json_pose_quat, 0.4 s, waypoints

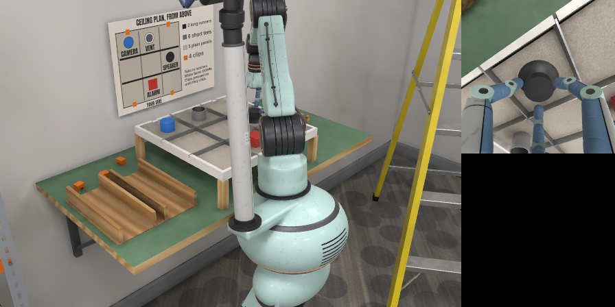R 391 -313 172, 0 1 -100, -50 87 1, 58, tips 0 -36 146, 32 20 147, -31 19 146. Base. Camera -815 957 891, 64 -61 -47, -69 -73 0
{"arm": {"position": [0.391, -0.313, 0.172], "rotation": [0.004, -0.258, 0.966, 0.004], "gripper": 0.058, "thumb": [0.000, -0.036, 0.146], "index": [0.032, 0.020, 0.147], "middle": [-0.031, 0.019, 0.146]}, "base": [0.000, 0.000, 0.000]}

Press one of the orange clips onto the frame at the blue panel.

{"arm": {"position": [0.410, -0.275, 0.207], "rotation": [0.000, -0.186, 0.983, 0.003], "gripper": 0.072, "thumb": [0.000, -0.044, 0.146], "index": [0.039, 0.023, 0.147], "middle": [-0.038, 0.022, 0.146]}}
